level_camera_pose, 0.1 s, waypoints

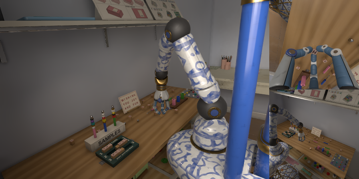R 128 469 914, -2 100 1, -71 -2 71, 15, tips 0 -14 145, 15 7 146, -15 7 146. Base. Camera 546, -3 32 95, 100 9 0
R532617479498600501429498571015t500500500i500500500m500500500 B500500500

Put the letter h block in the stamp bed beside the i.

R519615469498600501412498547000t500505498i490496496m510496496
